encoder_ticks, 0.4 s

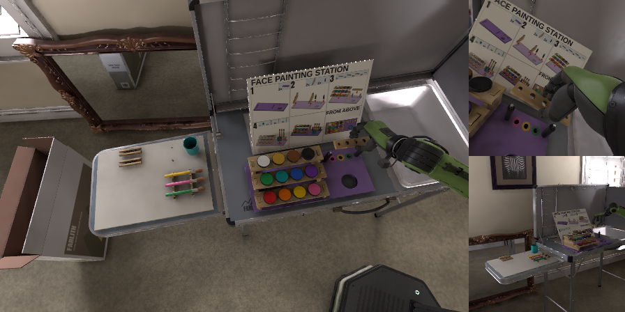R joints 17 37 100 -83 60, 555 -456 937, 23 -9 -97, 52 -83 20, 23, tips 15 27 124, 24 65 125, 6 65 125, -10 44 56. Torso joints 717. Base. Camera 768 47 1691, 17 -37 -91, -93 -37 -2
2237,2464,3186,1101,2735,23,15,27,124,24,65,125,6,65,125,-10,44,56,717,0,0,2048

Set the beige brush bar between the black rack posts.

2336,2414,3046,1023,2624,8,16,44,119,23,56,122,6,57,122,-10,44,55,717,0,0,2048
